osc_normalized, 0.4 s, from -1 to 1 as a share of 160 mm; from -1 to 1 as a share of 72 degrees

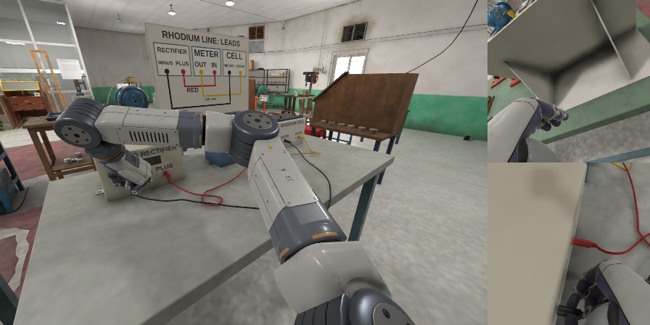R 624 -278 33, 52 12 -84, -40 -84 -37, 0, tips 14 38 105, 18 59 108, 7 45 63, -11 43 56, -22 42 51. L 377 394 147, 0 0 -100, -100 0 0, 96, tips 15 12 123, 21 -106 124, 4 -106 125, -13 -107 122, -28 -104 102. Head -55 23. Camera 102 -75 305, 52 -76 -39, -82 -57 0

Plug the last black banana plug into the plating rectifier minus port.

[-0.029, 0.010, 0.002, 0.000, 0.000, 0.000, 1.00, 0.000, 0.000, 0.000, 0.000, 0.000, 0.000, 0.000, 0.000, 0.000, 0.000, 0.000, 0.000, 0.000, 0.000, 0.000, 0.000, 0.000, 0.000, 0.000, 0.000, 0.000, -1.00, 0.000, 0.000, 0.000, 0.000, 0.000, 0.000, 0.000, 0.000, 0.000, 0.000, 0.000, 0.000, 0.000, 0.000, 0.000, 0.000, 0.000]
